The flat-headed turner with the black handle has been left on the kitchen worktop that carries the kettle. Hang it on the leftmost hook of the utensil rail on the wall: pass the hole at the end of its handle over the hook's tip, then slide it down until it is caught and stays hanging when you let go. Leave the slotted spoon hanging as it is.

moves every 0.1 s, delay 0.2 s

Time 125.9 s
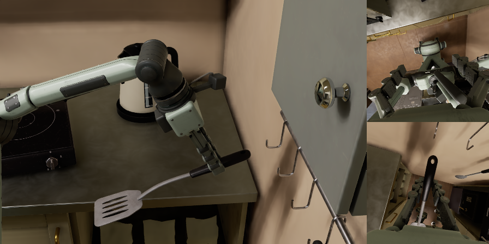C534 R517637422546588507515500401023e413620425 L361620424500600500600500510116e304599375

R519491506
R517497504
R512500502
R506500501
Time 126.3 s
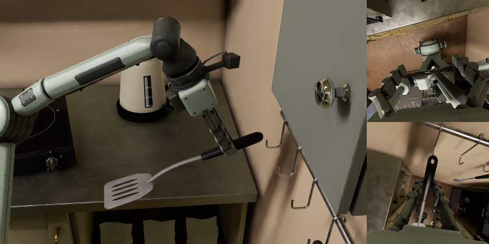C534 R523630424546589507515500401023e422617423 L361620424500600500600500510116e304599375

R503500501
hold
hold
hold
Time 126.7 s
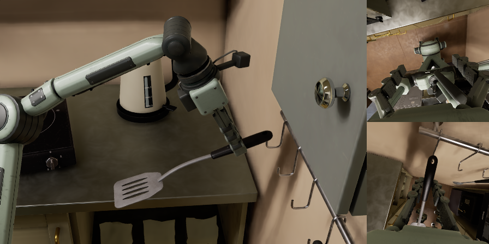C534 R527629425546588507515500401023e425617423 L361620424500600500600500510116e304599375

R499501500500501500500
R499503501500502500500
R500504501
R501505500e498499499
R501506500
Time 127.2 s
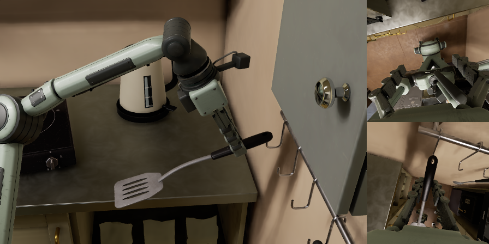C534 R527630425546588507514500401023e425618423 L361620424500600500600500510116e304599375

R501506500
R501507501500500500500
R502507500500500499500
R502508500500500495500
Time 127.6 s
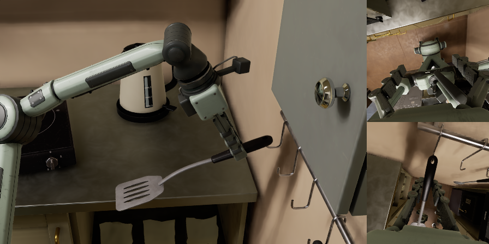C534 R528633426547588506513500401023e424618424 L361620424500600500600500510116e304599375

R501508500501500492500
R501507501501500489500
R502507501501501488500
R503508500501501488500
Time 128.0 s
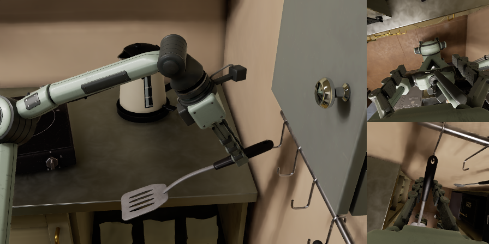C534 R529636426551586507513500401023e419621426 L361620424500600500600500510116e304599375

R503507500502500488500
R503506501502500487500
R503506501501501487500e479513506
R504507501501501488500e482513505
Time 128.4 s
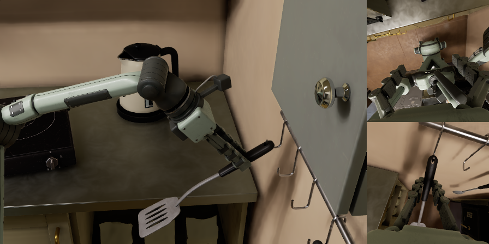C534 R530640426568573508513499401023e410626431 L361620424500600500600500510116e304599375

R504507501502500488500e486518509
R504506501502500487500e489522513
R505505501502500487500e489520511
R505505501502501488500e490514506
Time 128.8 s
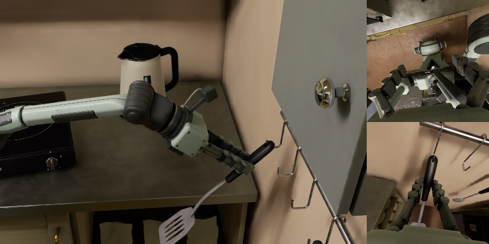C534 R532643426581557509512499401023e402633434 L361620424500600500600500510116e304599375

R505506500502501488500e490511503
R506505501502500488500
R507505501501500488500
R506505501501500488500
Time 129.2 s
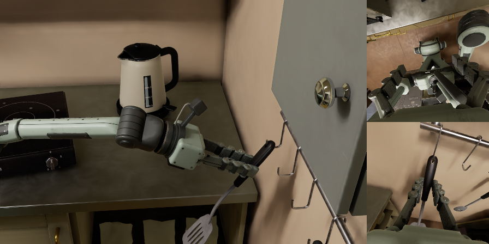C534 R534645427590542510511499401023e397640438 L361620424500600500600500510116e304599375

R506504501502500488500
R507504501502500488500
R508505501502500488500
R507504501502500488500
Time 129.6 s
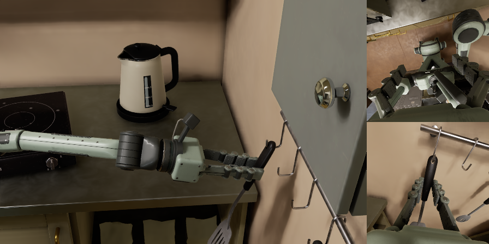C534 R537647427597521510511499401023e396646441 L361620424500600500600500510116e304599375

R506502501502500490500
R504501501501500493500
R501500500501500496500
R500500500
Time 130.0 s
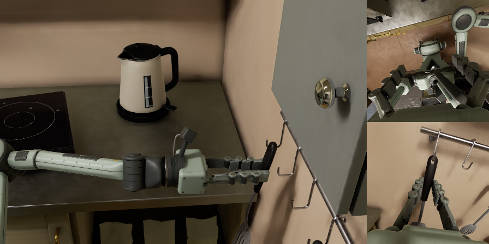C534 R540649427599504511511499401023e401665449 L361620424500600500600500510116e304599375

hold
hold
R500500500500500500540
R500500500500500500540
R500500500500500500540
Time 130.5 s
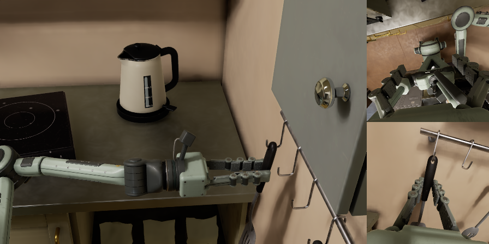C534 R541649427599500511511499401023e402669450 L361620424500600500600500510116e304599375

R500499500500500500540
hold
R500500500
hold
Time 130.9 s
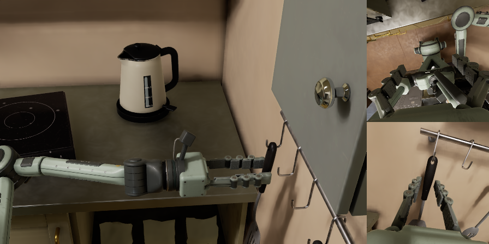C534 R541649427599500510510499401042e402669450 L361620424500600500600500510116e304599375

hold
R497500500
R492500499
R481500497
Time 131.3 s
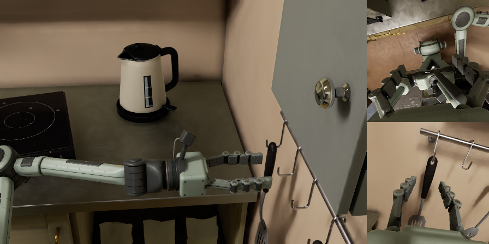C534 R541649427599500511511499401063e402669450 L361620424500600500600500510116e304599375

R467500496e467506490
R460500495e462517489
R460500495e463522488
R468500496e473523490
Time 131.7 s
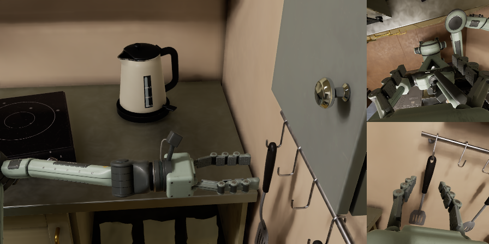C534 R532649427599500511511499401063e393670448 L361620424500600500600500510116e304599375

R480500497e488524496
R490500498e497519500
R497500500
hold
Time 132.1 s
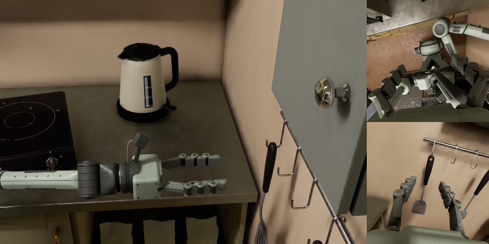C534 R518649425599500511511499401063e382680444 L361620424500600500600500510116e304599375

hold
hold
hold
hold
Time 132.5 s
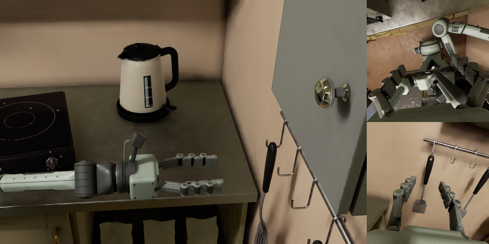C534 R517649425599500511511499401063e382682444 L361620424500600500600500510116e304599375

hold
hold
hold
hold
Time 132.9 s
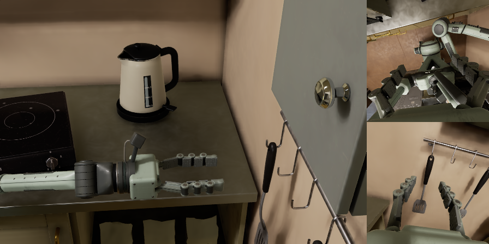C534 R517649425599500511511499401063e382682444 L361620424500600500600500510116e304599375

hold
hold
hold
hold
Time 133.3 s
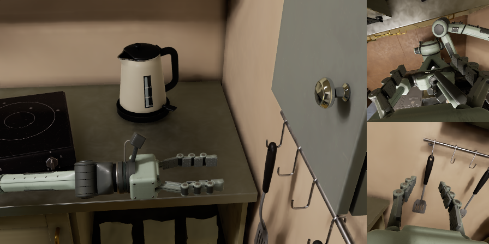C534 R517649425599500511511499401063e382682444 L361620424500600500600500510116e304599375

done
